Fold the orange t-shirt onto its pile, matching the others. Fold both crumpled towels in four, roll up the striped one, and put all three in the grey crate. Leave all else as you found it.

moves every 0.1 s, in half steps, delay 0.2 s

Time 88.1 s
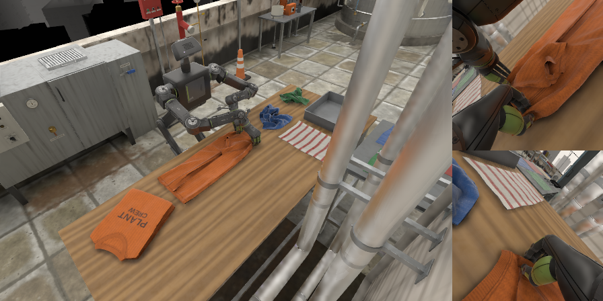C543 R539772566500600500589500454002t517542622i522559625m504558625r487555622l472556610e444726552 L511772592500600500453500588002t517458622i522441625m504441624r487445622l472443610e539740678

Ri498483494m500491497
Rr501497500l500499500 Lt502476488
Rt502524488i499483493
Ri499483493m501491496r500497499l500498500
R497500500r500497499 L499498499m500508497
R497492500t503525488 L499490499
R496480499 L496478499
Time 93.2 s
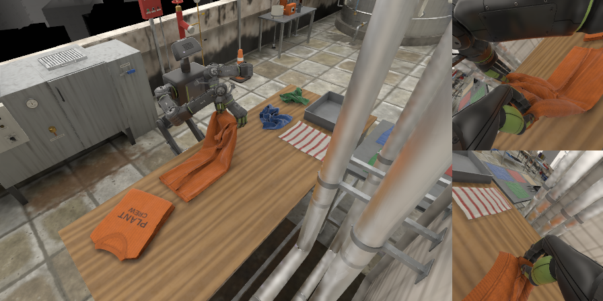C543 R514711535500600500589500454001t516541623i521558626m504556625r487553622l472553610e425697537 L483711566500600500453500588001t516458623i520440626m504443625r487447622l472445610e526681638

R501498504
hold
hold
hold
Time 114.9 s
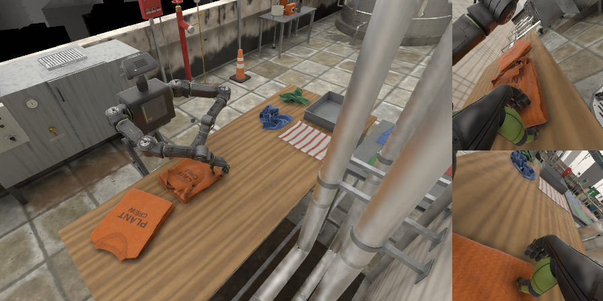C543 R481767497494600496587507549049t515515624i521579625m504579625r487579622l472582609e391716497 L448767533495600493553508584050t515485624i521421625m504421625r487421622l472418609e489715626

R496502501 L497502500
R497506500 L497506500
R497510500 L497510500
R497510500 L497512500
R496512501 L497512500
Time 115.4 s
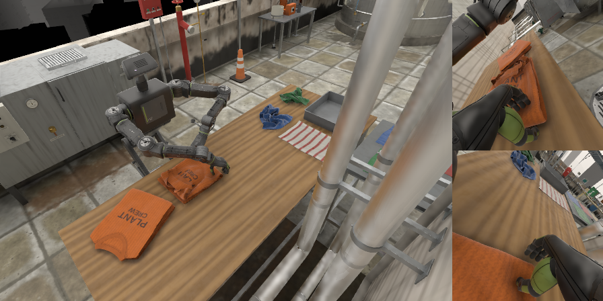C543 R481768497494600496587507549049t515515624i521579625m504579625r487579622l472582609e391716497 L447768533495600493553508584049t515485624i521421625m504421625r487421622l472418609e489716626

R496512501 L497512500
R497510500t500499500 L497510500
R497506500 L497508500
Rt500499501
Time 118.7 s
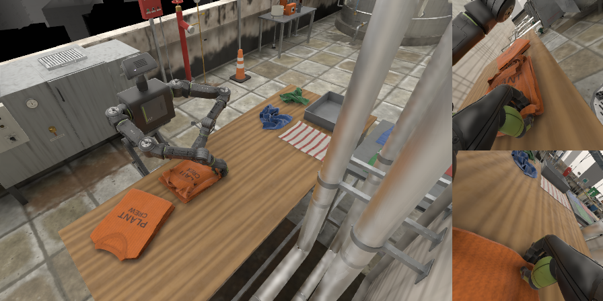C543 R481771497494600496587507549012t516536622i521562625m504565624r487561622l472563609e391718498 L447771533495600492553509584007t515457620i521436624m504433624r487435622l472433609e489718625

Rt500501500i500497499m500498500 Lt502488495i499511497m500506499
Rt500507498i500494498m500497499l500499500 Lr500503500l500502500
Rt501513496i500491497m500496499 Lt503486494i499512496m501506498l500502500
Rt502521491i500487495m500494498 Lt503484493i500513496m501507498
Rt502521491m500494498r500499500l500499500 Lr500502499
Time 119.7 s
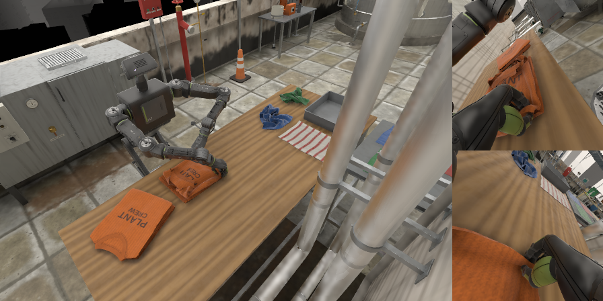C543 R481771497494600496587507549004t516540622i521559625m504560624r487558622l472560609e391718498 L447771532496600492553509584004t515456621i521438625m504436625r487439622l472438609e489718625

Rl500499500
Rt502523490l500499500 Lt504481491m501508497
Ri498485494r500498499 Lr500503499
Ri498484494m500493497l501499500
Lm500509497
Rt503523489l500499500
Rt503524489i500483494m501492497
Rr501498500l500499500 Ll500501500
Li500516495
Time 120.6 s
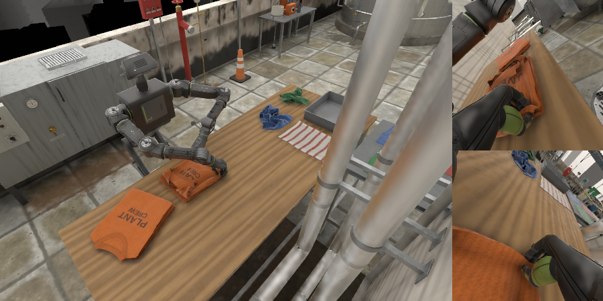C543 R481771497494600496587507549004t516540622i521559625m504559624r487556622l472556609e391718498 L447771532496600492553509584004t515456621i520438625m504437625r487440622l473440609e489718625

Ri499483493r500497500l500499500
Rt503525488m500492497 Lt504480491
Rr500498499 Lr500503499
Ri500482493 Li499516494m501509497
Lt503479490r501504499l500501500
R497502497l500499500
R496492499t502526488r500498499 L499494501
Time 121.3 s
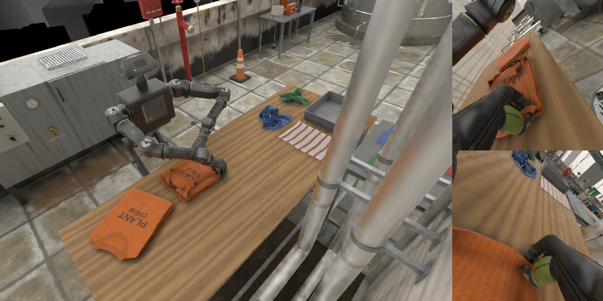C543 R481771497494600496587507549004t516540623i523558625m504559625r487554622l472555609e391718498 L447771532495600492553509584003t515456621i520439625m504437625r487440622l473441609e489718625

R494480497m500492496e497486492 L496480501
R492464494e493480487 L492464497i500517494
R489450491m501491497r501498500e492474486 L489452494
R483448486 L483448489
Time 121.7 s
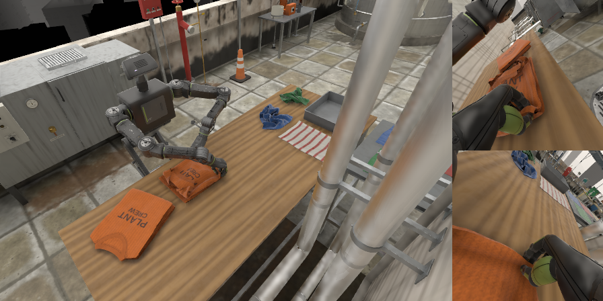C543 R481768497494600496587507549003t517540623i523558626m503559625r487554622l472554609e390716496 L447768532495600493553508584003t515456621i521439625m504437625r488441622l473442609e489716625

R479452482 L477452483m500510496e500472472
R475452477i496482493m500491496r500497499l500499500 L473454476
R470454473 L470456473
R468456470t502527488 L468458473
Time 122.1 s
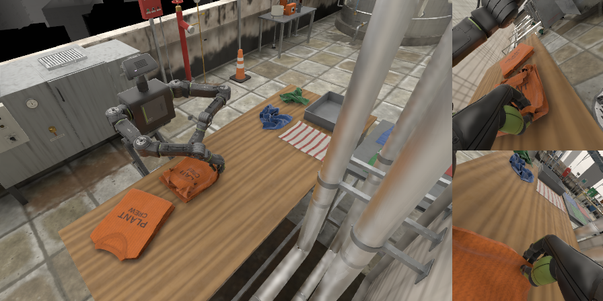C543 R477757493494600496587507549003t517540623i522558626m504558626r488554622l472554609e386711491 L443757528496600493553508584003t515456622i521439625m504437625r488441622l473442609e489710620

R468456470t503527487i501481492 L466456472t503478489l500501500
R469458472 L466456472
R470458473m501491496 L469458474
R470456473501500501500t502528487 L470458476
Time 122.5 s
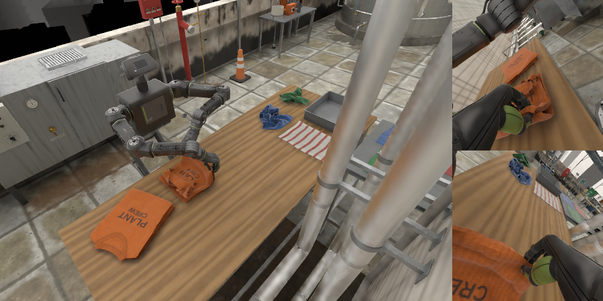C543 R470748486494600496587507549003t517540623i524557626m504558626r487553622l472553609e381707487 L436748522495600493553508584003t515456622i521439626m504437625r488441622l473442609e488706611

R472456474 L472456474
R472456474 L472458474
R472458474r500498499l500499500 L470458476
R472458474m500490495 L470458476e483470463
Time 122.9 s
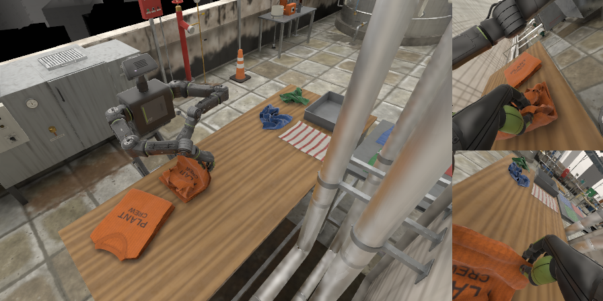C543 R465739480494600496587507549003t518540623i525557626m505558626r487552622l472553609e377703484 L430739516495600493553508584003t515456622i521439626m504437625r488442622l473443609e485701603

R472458474 L472458474
R470458476e483474494 L472458474
R470456476 L470458476
R472458474500500500500 L470460476
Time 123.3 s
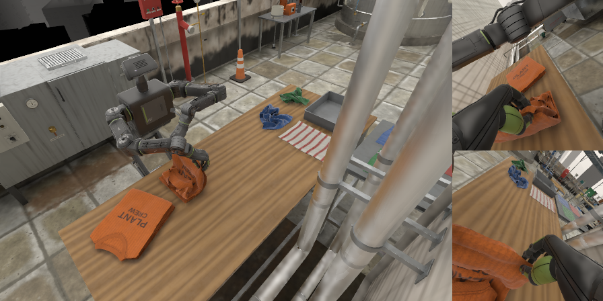C543 R459731475494600496587507549003t518540624i525557626m505558626r487552622l472552609e374700482 L425731511495600493553508584003t515456622i521439626m504437625r488442622l473443609e483696597

R472458474 L470458476
R472458474 L472458474
R470458473 L472460474
R469460474 L469460474
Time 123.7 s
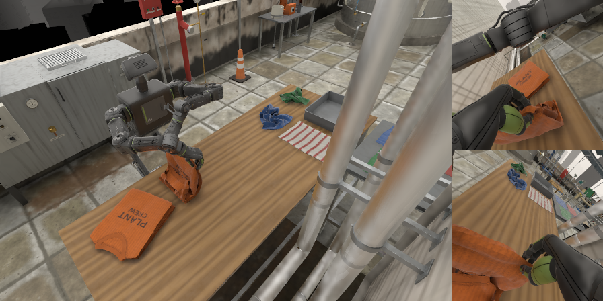C543 R453721468494600496587507549003t518540624i525557626m504558626r487552622l472552609e370694481 L418722504495600493553508584003t515456622i521439626m504437625r488442622l473443609e477690587

R470458476 L469460474
R470460476 L470460473
R472460477 L472460474e468470473
R476468482500500500500 L476466482e472476477
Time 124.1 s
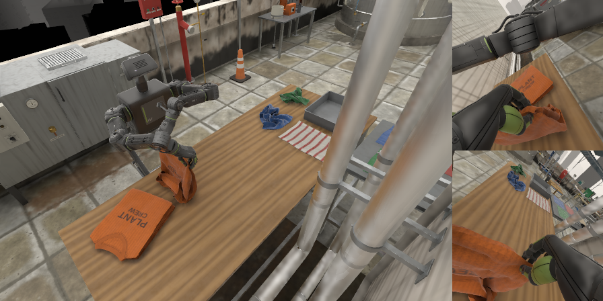C543 R447714462494600496587507549003t518540624i525557626m504558626r487552622l472552609e369690481 L412714498495600493553508584003t515456622i521439626m504437625r488442622l473443609e472686582

R482474487 L483476489
R492486494 L492488494
R499494501 L497494500
hold
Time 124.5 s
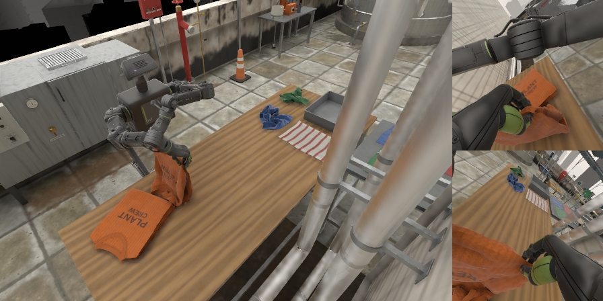C543 R442708457494600497587507549003t518540624i525557626m504558626r487552622l472552609e368686482 L408708494495600493553508584003t515456622i521439626m504437625r488442622l473443609e466681576

hold
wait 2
L501498504
R500498506 L503498506
R501498507
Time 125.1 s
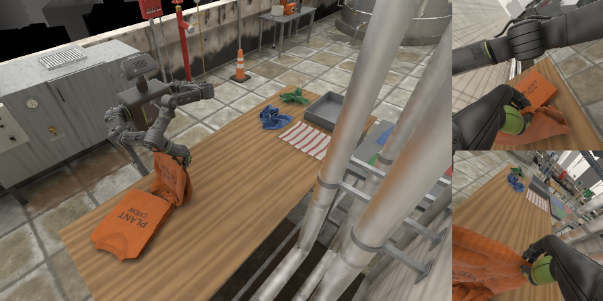C543 R442708457494600497587507549003t518540624i525557626m504558626r487552622l472552609e368686482 L408708494495600493553508584003t515456622i521439626m504437625r488442622l473443609e466681577

hold
hold
hold
hold
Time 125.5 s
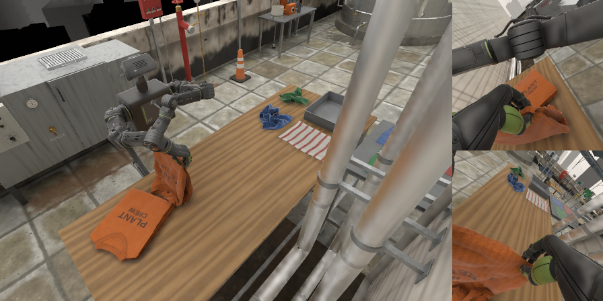C543 R442708458494600497587507549003t518540624i525557626m504558626r487552622l472552609e368686482 L408708494495600493553508584003t515456622i521439626m504437625r488442622l473443609e466682577

R500496503 L499496504
R500488503e503486503 L499488504e499490499
R499474504e501474501 L499474504e499476499
R499460504e501464501 L500460503e499464499
R499452504e506456503 L500452503e499458499
R500444503e510448507 L501442504e497452497
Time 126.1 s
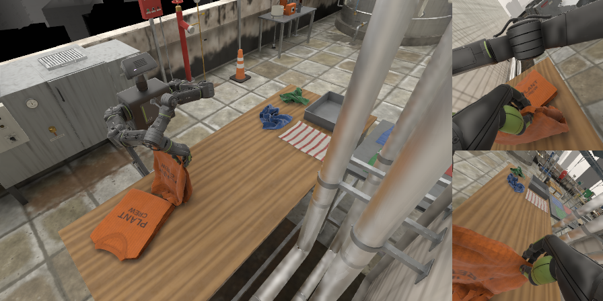C543 R442706458494600497587507549003t518540624i525557626m504558626r487552622l472552609e368683482 L408706494495600493553508584003t515456622i521439626m504437625r488442622l473443609e466679577

R500446503e510450507 L500446506e497454497
R500452506e506456503 L499454504e499458499
R499454504e504458501 L500456503e497458497
R499456504e504458501 L500456503e499458499
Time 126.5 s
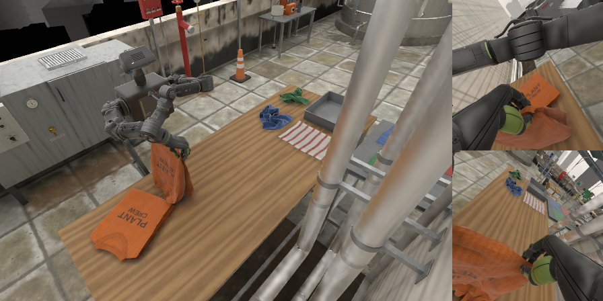C543 R442695458494600497587507549003t518540624i525557626m504558626r487552622l472552609e369673483 L408694494495600493553508584003t515456622i521439626m504437625r488442622l473443609e465669577

R499456504e506456503 L499454504e499460499
R499458504e504460501 L500458506e499462499
R500456506e506460503 L500456506e499462499
R499458504e506460503 L501458504e500462497
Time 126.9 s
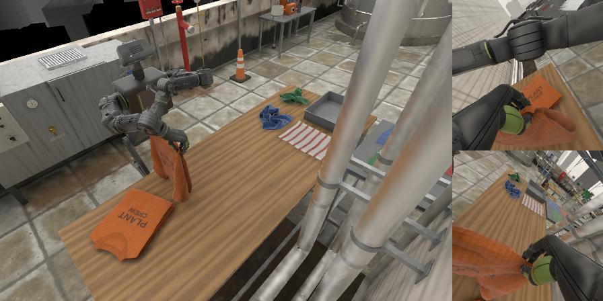C543 R442685458494600497587507549003t518540624i525557626m504558626r487552622l472552609e369663482 L408685494495600493553508584003t515456622i521439626m504437625r488442622l473443609e465659577

R499462504e504460501 L500460503e500462497
R499470504e500466497 L500468503e500466497
R499480504e500480497 L499482504e501478499
Le501494499
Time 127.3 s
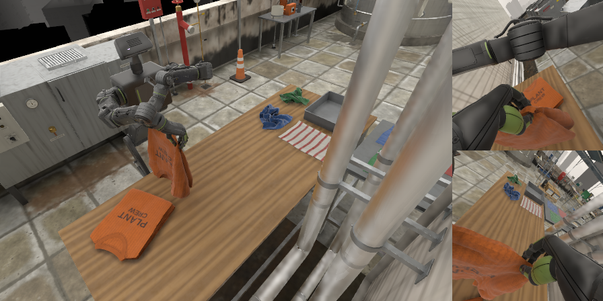C543 R442676458494600496587507549003t518540624i525557626m504558626r487552622l472552609e368653482 L408676494495600493553508584003t515456622i521439626m504437625r488442622l473443609e466648577

hold
hold
hold
hold
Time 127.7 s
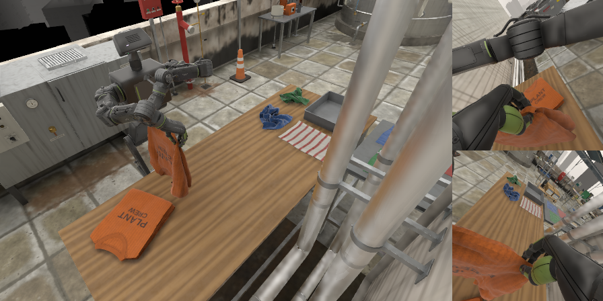C543 R442675457494600497587507549003t518540624i525557626m504558626r487552622l472552609e368652482 L408675494495600493553508584003t515456622i521439626m504437625r488442622l473443609e466647577

hold
hold
hold
hold
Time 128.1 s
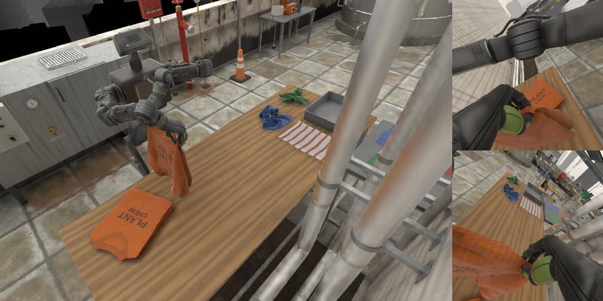C543 R442674458494600497587507549003t518540624i525557626m504558626r487552622l472552609e368652482 L408675494495600493553508584003t515456622i521439626m504437625r488442622l473443609e466647577

B500496501
B499490503
B499484506
B499478508
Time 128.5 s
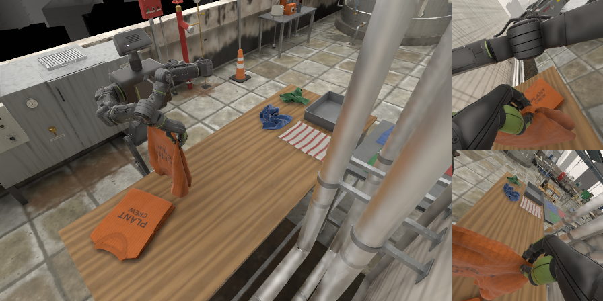C543 R442674458494600496587507549003t518540624i525557626m504558626r487552622l472552609e368652481 L408675494495600493553508584003t515456622i521439626m504437625r488442622l473443609e465647577

B499473509
B498468511
B498463513
L497496503 B498458515
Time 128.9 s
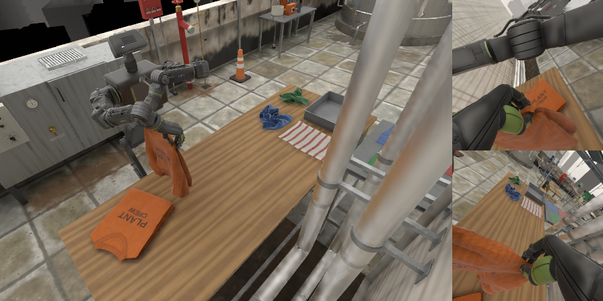C543 R438674452494600496585507552003t518540624i525557626m504558626r487552622l472552609e362652473 L403675488495600493551508586003t515456622i521439626m504437625r488442622l473443609e457647571

B498454516
B497451517
B497448518
B497444519
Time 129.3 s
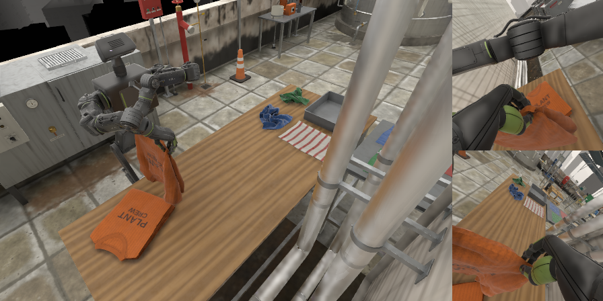C543 R431674443494600496583507556003t518540624i525557626m504558626r487552622l472552609e353652459 L394674477496600493547509588003t515456622i521439626m504437625r488442622l473443609e443647562

B497442520
B497440521
B498439521
B498438521
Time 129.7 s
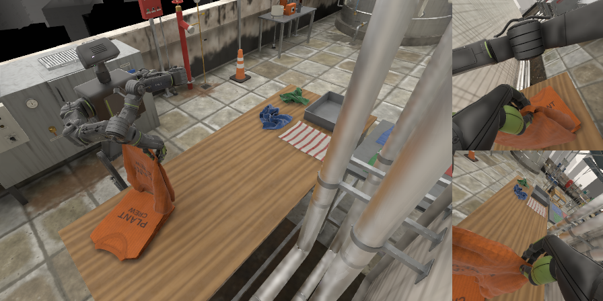C543 R423674432494600496580507560003t518540624i525557626m504558626r487552622l472552609e346652446 L384674464496600492542508590003t515456622i521439626m504437625r488442622l473443609e431647553

B497438521
B497439522
B497440521
B497441521
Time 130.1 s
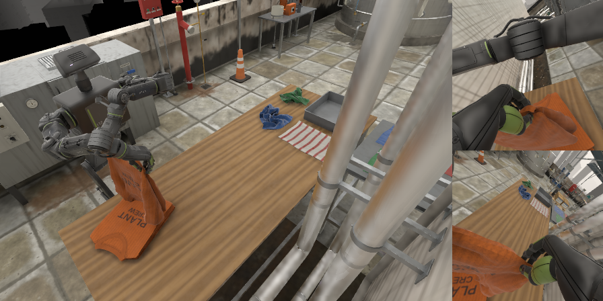C543 R414674417495600495576507565003t518540624i525557626m504558626r487552622l472552609e336652427 L373674446497600492536508593003t515456622i521439626m504437625r488442622l473443609e414647539

B497443520
B498445519
B498448518
B498452517
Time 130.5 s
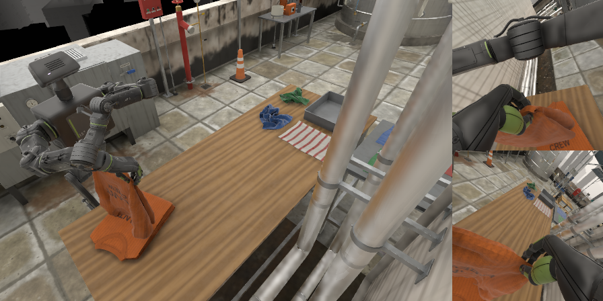C543 R406674403495600495571507570003t518540624i525557626m504558626r487552622l472552609e328652407 L363674429497600492530508595003t515456622i521439625m504437625r488442622l473443609e399647524

B497456515
B498460513
B498465512
B498470511
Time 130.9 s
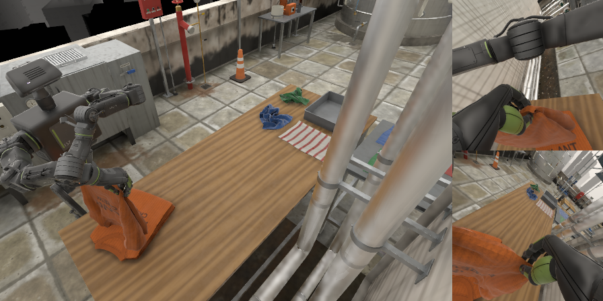C543 R400674389495600495567507573003t518540624i525557626m504558626r487552622l472552609e321652388 L356675413498600492525508597003t515456622i521439625m504437625r488442622l473443609e384647509

B498475509
B499480507
B500486505
B500492503
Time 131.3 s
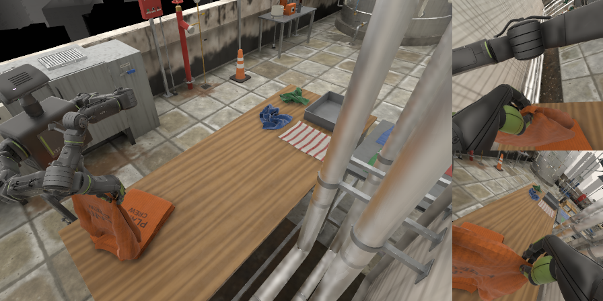C543 R397674382495600495565507575003t518540624i525557626m504558626r487552622l472552609e319652381 L352674405498600492522508597003t515456622i521439625m504437625r488442622l473443609e379647503

hold
hold
hold
hold
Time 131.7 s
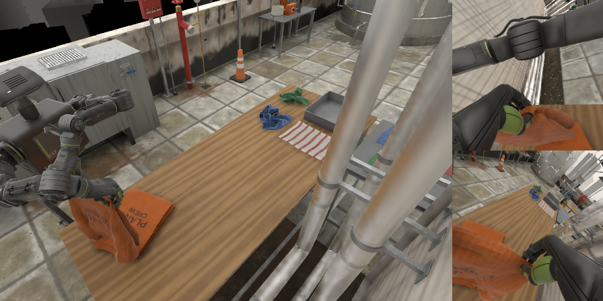C543 R396674380495600495565507576003t518540624i525557626m504558626r487552622l472552609e318652377 L351674402498600492521508597003t515456622i521439625m504437625r488442622l473443609e377647501

hold
hold
hold
hold
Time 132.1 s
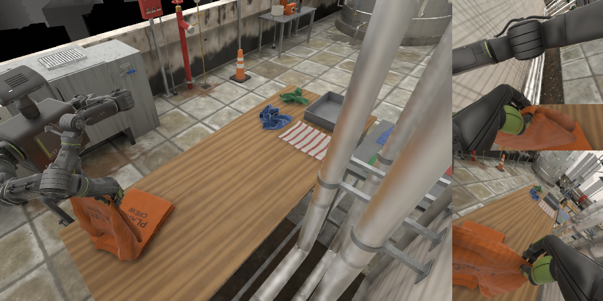C543 R396674380495600495565507576003t518540624i525557626m504558626r487552622l472552609e318652377 L351674403498600492521508597003t515456622i521439625m504437625r488442622l473443609e377647500

hold
hold
hold
R496498502
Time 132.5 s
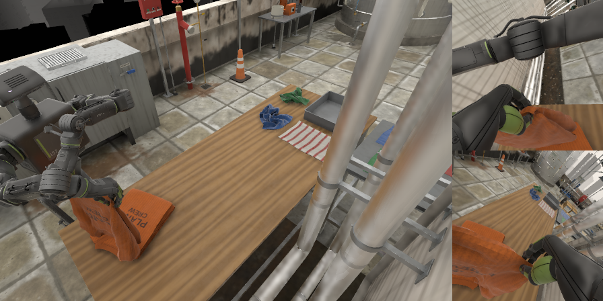C543 R396674380495600495565507576003t518540624i525557626m504558626r487552622l472552609e318652377 L351674403498600492521508597003t515456622i521439625m504437625r488442622l473443609e377647500

hold
hold
hold
hold
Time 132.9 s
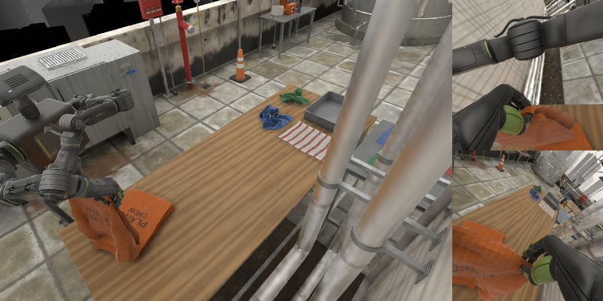C543 R396674380495600495565507576003t518540624i525557626m504558626r487552622l472552609e318652377 L351674403498600492521508597003t515456622i521439625m504437625r488442622l473443609e377647500

hold
hold
hold
hold
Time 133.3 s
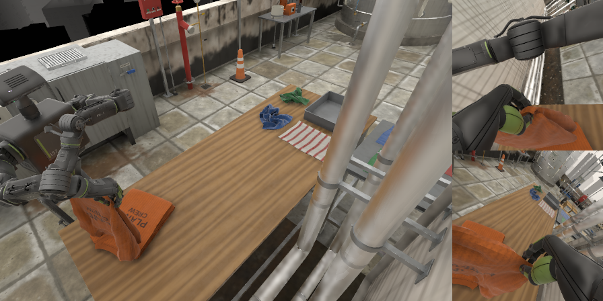C543 R396674380495600495565507576003t518540624i525557626m504558626r487552622l472552609e318652377 L351674403498600492521508597003t515456622i521439625m504437625r488442622l473443609e377647500

hold
hold
hold
hold
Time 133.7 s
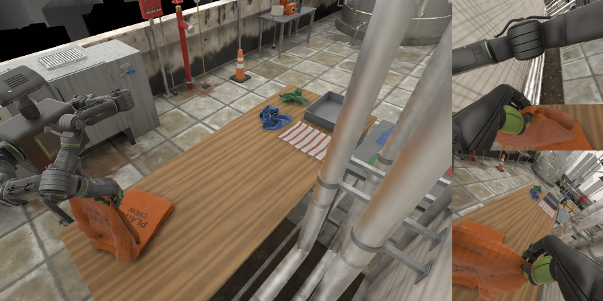C543 R396674380495600495565507576003t518540624i525557626m504558626r487552622l472552609e318652377 L351674403498600492521508597003t515456622i521439625m504437625r488442622l473443609e377647500

hold
hold
hold
R486498498 L487498495
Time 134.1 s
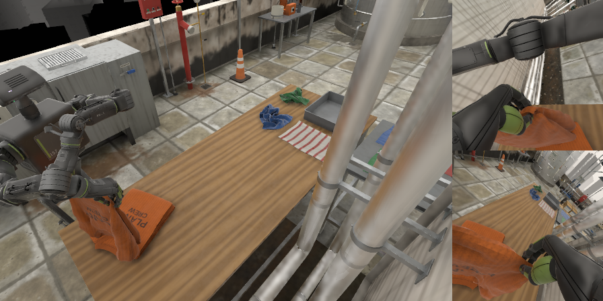C543 R396674380495600495565507576003t518540624i525557626m504558626r487552622l472552609e318652377 L351674403498600492521508597003t515456622i521439625m504437625r488442622l473443609e377647500

R473498490 L474500486
R462502480 L461502476
R457504474500498500500 L453504469500498500500
R459508473 L455508468
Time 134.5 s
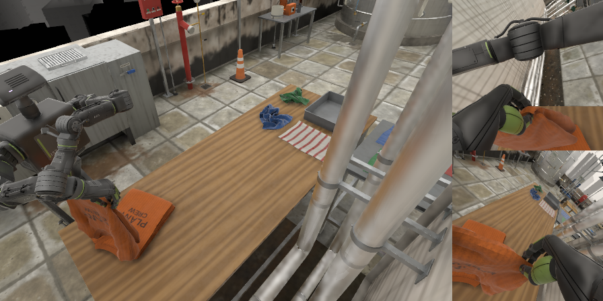C543 R392675377495600494565507576003t518540624i525557626m504558626r487552622l472552609e313654372 L347675399498600492521508597003t515456622i521439625m504437625r488442622l473443609e375647496

R462512476 L461512472e477486469
R468514479 L467514476
R474516481500498500500 L471514480500498500500
R476520482 L475518483500498500500
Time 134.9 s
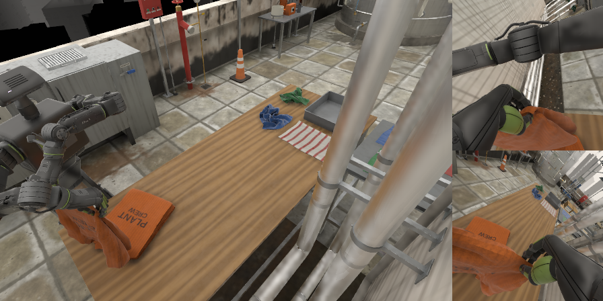C543 R383678371496600494564507576003t519540624i525557626m504558626r487552622l472552609e306657365 L338678392498600492520508598003t515456622i521439625m504437625r488442622l473443609e370644489

R479522483 L479524483
R484532483 L483534482
R489542485 L488542483
R497542493 L495540494
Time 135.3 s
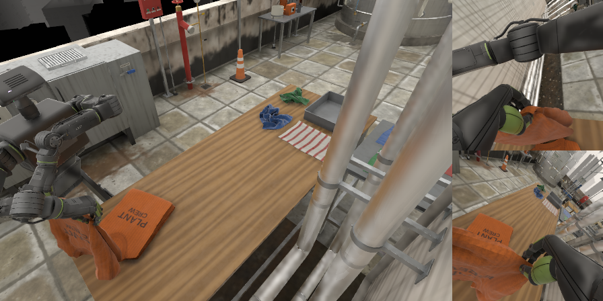C543 R380682367496600494563507577003t519540624i525557626m504558626r487552622l472552609e302660362 L334683388498600493520508598003t515456622i521439625m504437625r488442622l473443609e368645486

R503534505e498512496 L502536508
R510528526 L511528528e518508520
R516522543 L516522543
R521520550 L519520551
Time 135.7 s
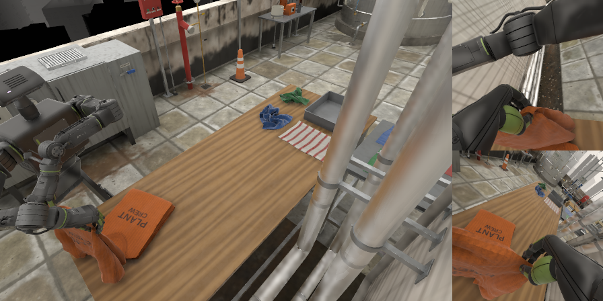C543 R380692367495600495563507577003t519540624i525557626m504558626r487552622l472552609e300665360 L334693388498600493520508598003t515456622i521439625m504437625r488441622l473443609e370650485

R521522550 L519524551
R519524546 L518524544
R517526541 L517524541
R514526540 L514526540
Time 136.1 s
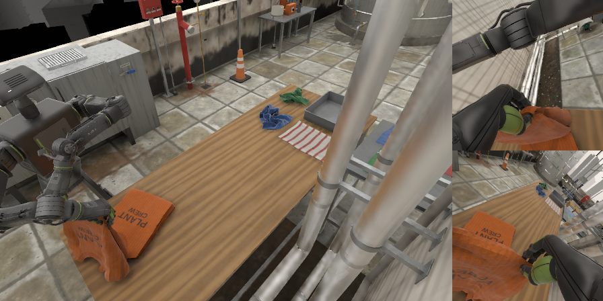C543 R384698377495600494563507577003t519540624i525557626m504558626r487552622l472552609e302668362 L338698398498600492520508598003t515456622i521439625m504437625r488441622l473443609e376652494

R514524540 L514526540
R516526539 L514526540e516510535
R516526539 L516526539
R516528539 L516528539
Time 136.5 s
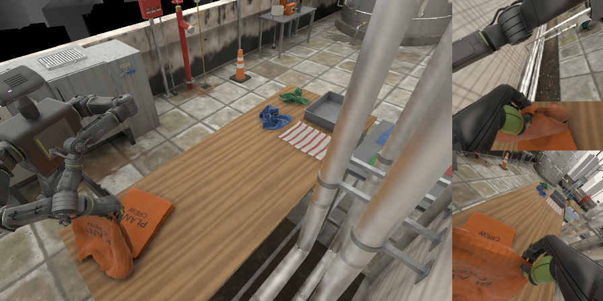C543 R388704385496600494563507577003t519540624i525557626m504558626r487552622l472552609e305672363 L342704406498600492520508598003t515456622i521439625m504437625r488441622l473443609e380655502

R515528537e518506511 L515528537
R514530535 L515528537
R515528537 L513530538
R515530537 L512530536
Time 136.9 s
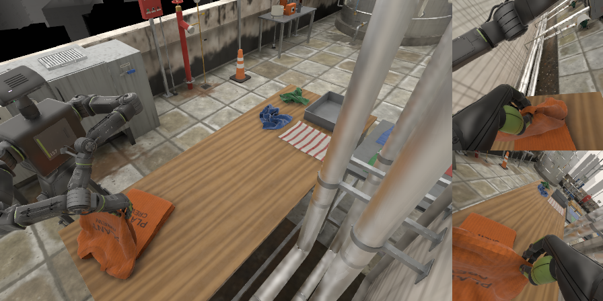C543 R392711393495600495563507577003t519540624i525557626m504558626r487552622l472552609e308674365 L346711413498600492519508598003t515456622i521439625m504437625r488441622l473443609e383658510

R514528535 L512530536
R511524528 L512524530
R506518522 L507516521
R501508513 L501508511
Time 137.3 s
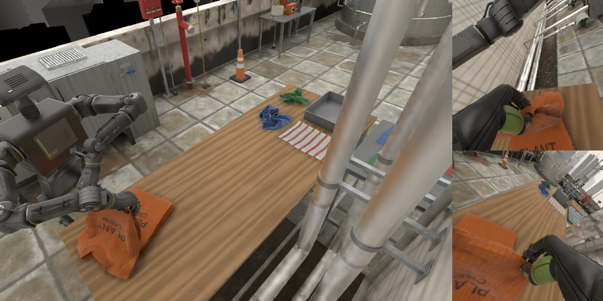C543 R395717399496600495563507577003t519540624i525557626m504558626r487552622l472552609e311677367 L349717420498600492520508598003t515456622i521439625m504437625r488441622l473443609e385662515

hold
hold
hold
hold
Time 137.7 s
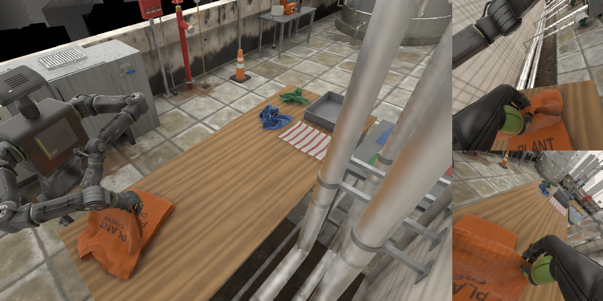C543 R395719401496600495563507577003t519540624i525557626m504558626r487552622l472552609e312678368 L349719422498600492520508598003t515456622i521439625m504437625r488441622l473443609e386663518

hold
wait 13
R502502510 L502504510
R507510519 L507510519e503500521
R511518528 L510516531
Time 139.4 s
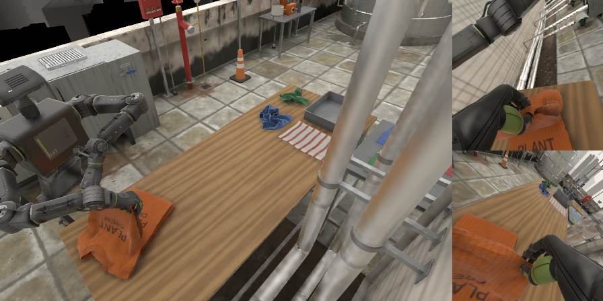C543 R395719401496600495563507577003t519540624i525557626m504558626r487552622l472552609e312678368 L350719422498600493520508598003t515456622i521439625m504437625r488441622l473443609e386663518

R514522535 L514520535
R516522539 L513524538
R515524537e523506522 L513526538
R514524535 L515526537
